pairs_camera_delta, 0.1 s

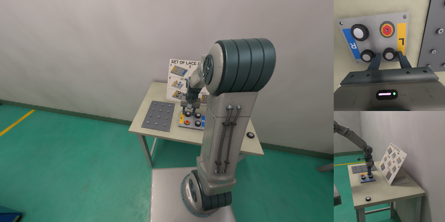R 140 13 728, 1 67 74, -98 -14 13, 49. Base. Camera 582, 0 -67 -74

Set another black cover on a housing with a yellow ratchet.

position x=+0 y=-1 z=-1 | base forward=+0 left=+0 turn_left=+0.0
